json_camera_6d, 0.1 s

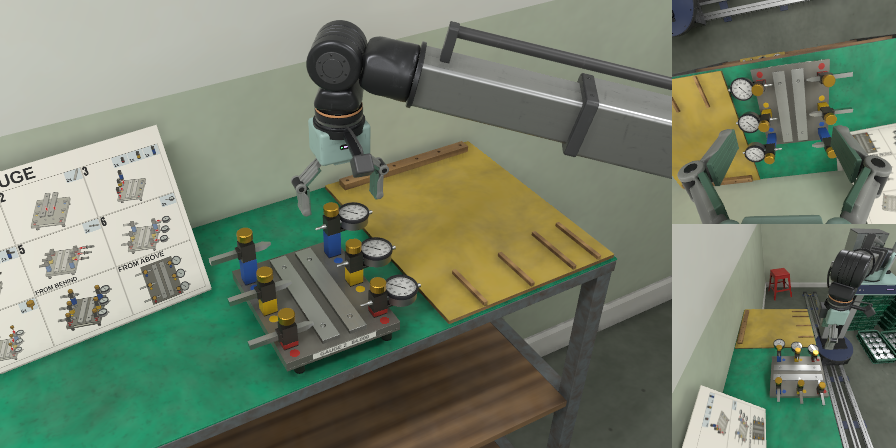R 7 -30 1120, 2 80 60, -94 23 -27, 96. Base. Camera 926, -3 -80 -60
{"arm": {"position": [0.007, -0.030, 1.120], "rotation": [0.350, 0.559, -0.751, -0.936, 0.228, -0.267], "gripper": 0.096}, "base": [0.000, 0.000, 0.000]}

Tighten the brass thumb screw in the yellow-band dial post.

{"arm": {"position": [0.004, -0.007, 1.097], "rotation": [0.455, 0.522, -0.722, -0.890, 0.290, -0.351], "gripper": 0.096}, "base": [0.000, 0.000, 0.000]}
